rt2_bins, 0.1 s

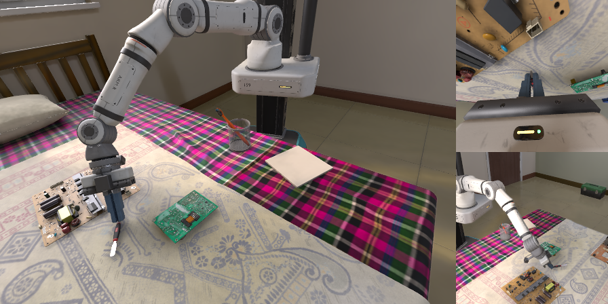R 801 -198 23, 45 33 -83, -60 80 0, 5. Camera 994 228 455, -73 -35 -59, -37 92 -8

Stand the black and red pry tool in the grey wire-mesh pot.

0 124 131 139 123 125 128 255
